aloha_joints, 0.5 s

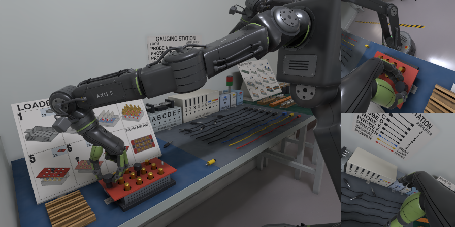R joints 111 11 -86 107 -105 95 -86, 424 51 363, 0 0 -100, 100 0 0, 96, tips 15 -12 123, 21 106 124, 4 106 125, -13 107 122, -28 104 102. L joints -32 72 36 38 84 -106 -167, 97 726 78, 5 17 -99, 27 95 17, 24, tips 17 -26 124, 25 -65 126, 7 -66 126, -9 -41 57, -22 -40 52. Torso joints 472. Base. Camera -444 750 394, 89 -36 -29, -39 -92 -6
[-0.551, 1.255, 0.626, 0.663, 1.468, -1.850, -2.909, 0.25, 0.017, -0.026, 0.124, 0.025, -0.065, 0.126, 0.007, -0.066, 0.126, -0.009, -0.041, 0.057, -0.022, -0.040, 0.052, 1.932, 0.192, -1.499, 1.861, -1.833, 1.663, -1.494, 1.00, 0.015, -0.012, 0.123, 0.021, 0.106, 0.124, 0.004, 0.106, 0.125, -0.013, 0.107, 0.122, -0.028, 0.104, 0.102, 0.472, 0.000, 0.000, 0.000]

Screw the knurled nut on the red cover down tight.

[-0.576, 1.208, 0.786, 0.624, 1.522, -1.807, -2.508, 0.37, 0.015, -0.022, 0.124, 0.023, -0.072, 0.126, 0.007, -0.072, 0.126, -0.010, -0.040, 0.063, -0.021, -0.039, 0.057, 1.934, 0.192, -1.498, 1.862, -1.832, 1.665, -1.494, 1.00, 0.015, -0.012, 0.123, 0.021, 0.106, 0.124, 0.004, 0.106, 0.125, -0.013, 0.107, 0.122, -0.028, 0.104, 0.102, 0.471, 0.000, 0.000, 0.000]
